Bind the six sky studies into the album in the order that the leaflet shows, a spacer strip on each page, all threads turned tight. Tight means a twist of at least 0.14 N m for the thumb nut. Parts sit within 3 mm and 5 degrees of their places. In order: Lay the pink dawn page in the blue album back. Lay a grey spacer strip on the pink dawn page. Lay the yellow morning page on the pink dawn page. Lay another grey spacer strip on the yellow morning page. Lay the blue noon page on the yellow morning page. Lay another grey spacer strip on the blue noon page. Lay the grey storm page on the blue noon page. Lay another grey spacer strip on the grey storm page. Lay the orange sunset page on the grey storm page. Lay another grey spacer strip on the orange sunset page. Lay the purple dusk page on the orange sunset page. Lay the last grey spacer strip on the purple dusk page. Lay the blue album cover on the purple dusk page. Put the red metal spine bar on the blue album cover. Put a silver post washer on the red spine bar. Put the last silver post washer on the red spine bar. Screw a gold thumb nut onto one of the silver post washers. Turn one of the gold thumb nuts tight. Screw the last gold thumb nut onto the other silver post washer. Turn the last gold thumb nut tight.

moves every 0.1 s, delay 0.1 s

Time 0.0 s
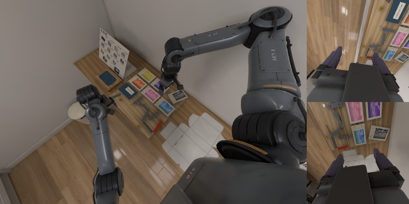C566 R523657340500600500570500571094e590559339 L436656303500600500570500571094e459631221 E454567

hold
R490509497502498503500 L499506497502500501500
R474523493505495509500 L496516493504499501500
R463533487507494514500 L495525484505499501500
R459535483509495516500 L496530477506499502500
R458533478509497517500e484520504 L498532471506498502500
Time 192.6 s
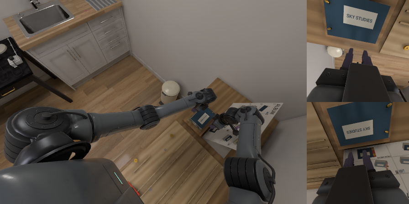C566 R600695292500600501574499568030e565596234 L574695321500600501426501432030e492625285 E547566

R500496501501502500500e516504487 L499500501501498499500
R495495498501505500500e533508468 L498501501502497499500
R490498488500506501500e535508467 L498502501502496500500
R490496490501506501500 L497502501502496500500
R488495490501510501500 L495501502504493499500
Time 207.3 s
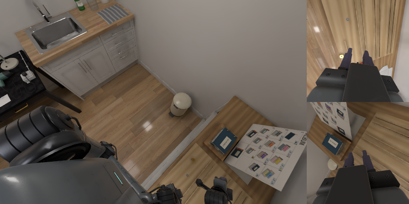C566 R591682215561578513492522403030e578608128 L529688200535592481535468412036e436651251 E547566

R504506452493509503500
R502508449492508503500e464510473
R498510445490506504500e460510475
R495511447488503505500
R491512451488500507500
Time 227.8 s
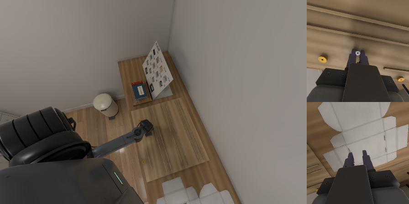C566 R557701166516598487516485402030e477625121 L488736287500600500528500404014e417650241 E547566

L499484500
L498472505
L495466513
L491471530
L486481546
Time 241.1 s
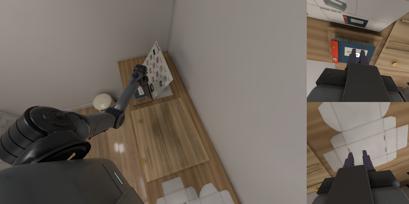C566 R557701165516598488516485402030e477625121 L477709379500600499528499404014e448646294 E547566

L488500534
L493502520
L496503511
hold
hold
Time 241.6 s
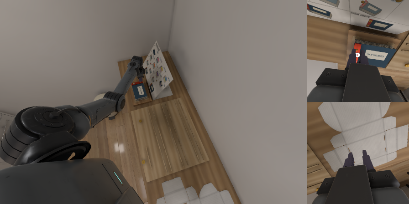C566 R557701165516598488516485402030e477625121 L471710396500600500528500404014e449636310 E547566

hold
hold
hold
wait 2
L500508500
L500515500
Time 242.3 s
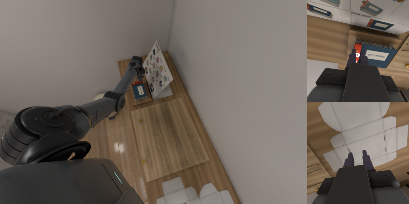C566 R557701165516598487516485402030e477625121 L471710396500600500528500404014e448636310 E547566

L500513500
L500508501
L500506501
L500505500
L500506500
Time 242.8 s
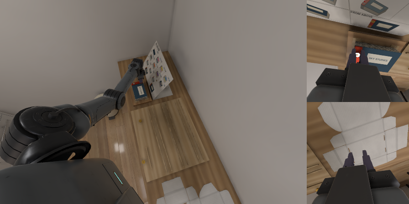C566 R557701165516598487516485402030e477625121 L471716396500600500528500404014e449634312 E547566

L500505500
L500503500
hold
hold
hold
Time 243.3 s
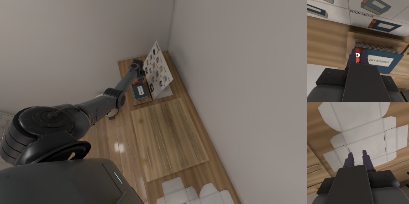C566 R557701165516598487516485402030e477625121 L471718396500600500528500404014e449633313 E547566

hold
L500500500500499500510
L500500500500499500506
L500500500500500500500
hold
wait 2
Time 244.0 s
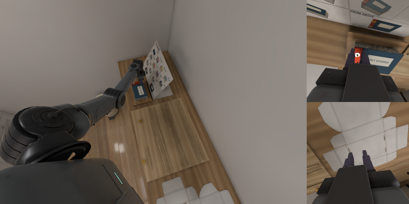C566 R557701165516598487516485402030e477625121 L471718396500600500529500404020e449633313 E547566

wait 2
L501488495500499500516
L503477488500497500500
L505482472500494500500
L508492456500491500500
L510499443499488500500
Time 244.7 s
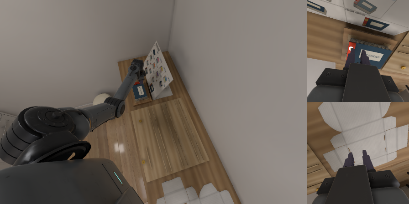C566 R557701166516598488516485402030e477625121 L473711388500600501535501406020e448640304 E547566

L510501438499486500500
L508504436499485500500
L505507435499484500500
L503508435499483500500
L502508436500483500500
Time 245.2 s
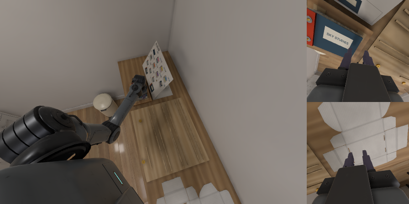C566 R557701165516598487516485402030e477625121 L477712354500600500559500420036e441653274 E547566

L502508436500483500500
L503508436499482500500e473498463
L503507437499482500500
L502507437499482500500
L502508436499482500500
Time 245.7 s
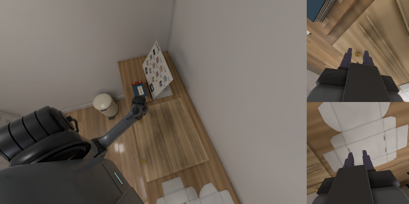C566 R557701166516598487516485402030e477625121 L478716319500600500583500444036e427653250 E547566

L502508436500482500500
L503507437500483500500
L502507437499483500500
L502507437499483500500
L503508436499484500500e492491479
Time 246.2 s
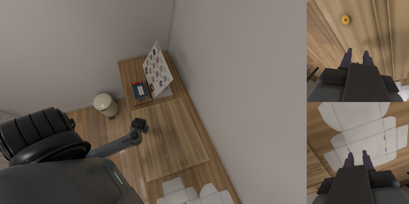C566 R557701165516598487516485402030e477625121 L479720283500600500597500475036e412648237 E547566

L503508437500484500500e500489470
L503507437500485500500
L502507438500486500500
L502506442500487500500e498485474
L502505453499490500500e495490487
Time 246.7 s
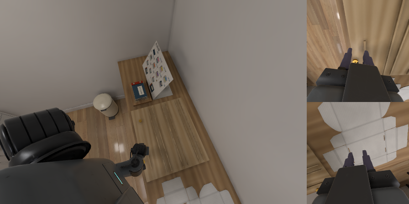C566 R557701165516598487516485402030e477625121 L481725248500600500600500505036e411640220 E547566

L501504466500494500500e496495493
L501502477500496500500e497498499
L500502487e496500503
L500501495e498501502
Le499501501
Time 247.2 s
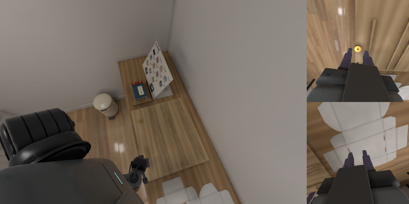C566 R557701165516598487516485402030e477625121 L481726234500600500599500514036e408638217 E547566

hold
hold
hold
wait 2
L500510500500499500500
L501518501
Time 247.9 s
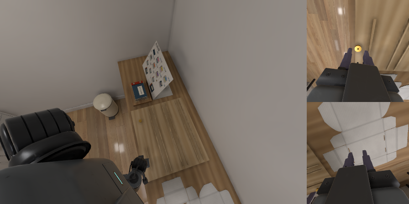C566 R557701165516598487516485402030e477625121 L481726234500600500599500513036e408638217 E547566

L501517500
L501512500
L500509500
L499506501
L500503501
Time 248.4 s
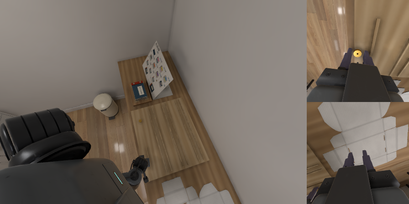C566 R557701165516598487516485402030e477625121 L481734234500600500599500514036e410638216 E547566

L500501500
hold
L500500500500500500476
hold
hold
hold
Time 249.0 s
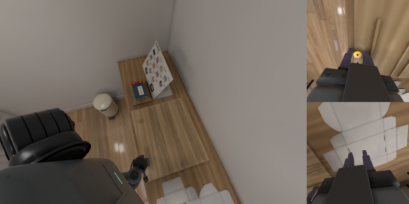C566 R557701165516598487516485402030e477625121 L481735234500600500599500514036e410638216 E547566

hold
hold
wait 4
L500491500
L500481501
L499473507500498500500
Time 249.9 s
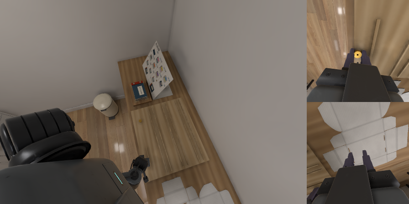C566 R557701165516598487516485402030e477625121 L481733234500600500599500514024e410638216 E547566

L498470518500495500500
L498478535500492500500
L498487550500489501500e506513520
L498492559500488501500e509516525
L497493563500487500500e511516527
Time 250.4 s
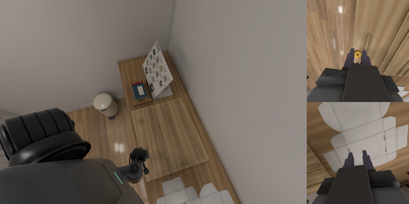C566 R557701165516598487516485402030e477625121 L480721248500600500597500526024e409641222 E547566

L497493563500486500500e506517537
L497493563500485500500e498515545
L497493563500485500500e500511538
L496493563500485500500e510509527
L497493561500484500500e518509524
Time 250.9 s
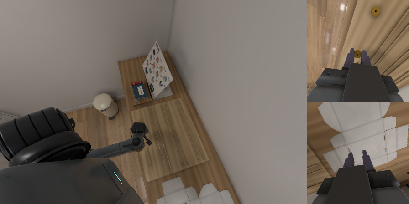C566 R557701166516598488516485402030e477625121 L479717283500600500586500551024e411649241 E547566

L497493561501484500500e522509528
L497492563501485500500e523508532
L497492563500484500500
L496493562500484500500
L496493563501485500500
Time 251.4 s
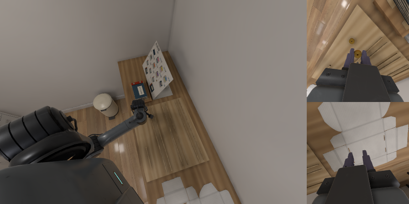C566 R557701165516598488516485402030e477625121 L477713317500600500567500574024e424653257 E547566

L497493562501485501500
L497492562500485501500
L496492562500486500500
L496493563501486500500
L494495562501487500500
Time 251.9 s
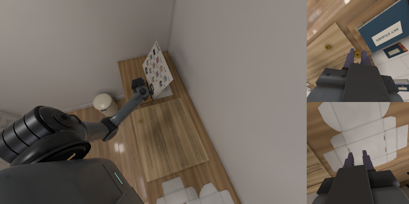C566 R557701166516598488516485402030e477625121 L475709352500600499543501590024e440652279 E547566

L492497562501488500500
L491499560501490500500
L491499555501493501500
L493500544501496501500
L495501533
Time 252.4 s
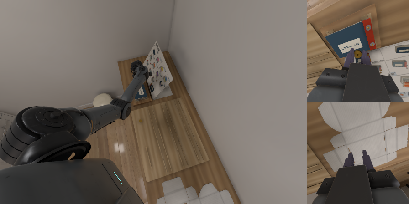C566 R557701165516598488516485402030e477625121 L471708385500600499523501597024e457638304 E547566

L496502520
L497503511
hold
L500501502
L500500501
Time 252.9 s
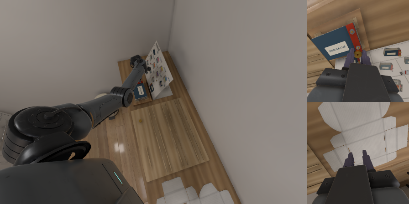C566 R557701165516598487516485402030e477625121 L469709395500600500522500598024e459630314 E547566

hold
hold
hold
hold
L499508500
L499516500
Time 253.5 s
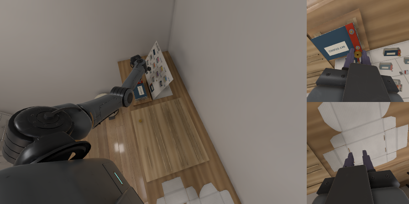C566 R557701165516598487516485402030e477625121 L469709396500600500522500598024e459630314 E547566

L500515500
L500509500
L500507500
L500506500
hold
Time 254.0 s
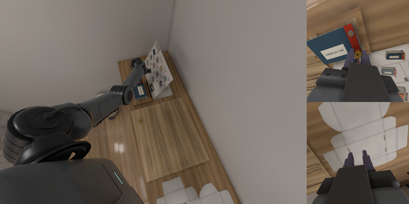C566 R557701165516598487516485402030e477625121 L469715395500600500522500598024e459628315 E547566

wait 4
L499500501
hold
hold
hold
L499500501501524500500
L499500501501548500500
